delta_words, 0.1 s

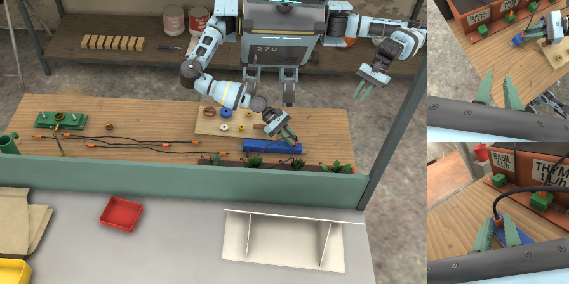R 319 1340 1122, 68 48 -55, -63 1 -78, 21. L 566 1177 1208, -43 81 -39, -67 0 74, 21. Base. Camera 1398, 0 77 64, 100 1 0

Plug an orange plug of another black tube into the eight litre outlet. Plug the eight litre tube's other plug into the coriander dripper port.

R left 9 up 5 away 8 tipaway 0 open 6 L down 1 B500500500
